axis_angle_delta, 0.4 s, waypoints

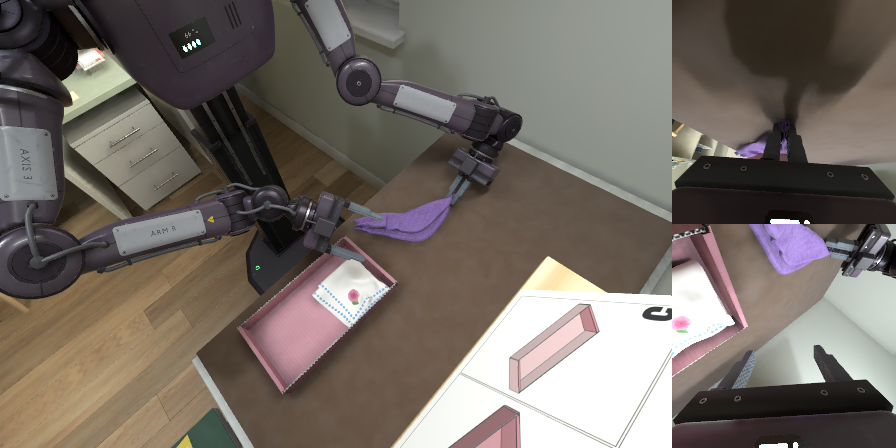R 454 12 168, 75 50 -43, -16 77 62, 83. L 478 300 28, -2 -67 -74, 100 -3 0, 8. Base. Camera 696 -196 736, -46 28 -84, 68 72 -14

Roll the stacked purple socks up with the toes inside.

right position: 1.6 -0.7 -0.5; rotation: -0.57 -0.75 0.34 17.2; gripper: 8.8
left position: 0.0 0.0 -0.1; rotation: 0.90 -0.19 0.38 0.1; gripper: 0.7
base: 0.0 0.0 0.0
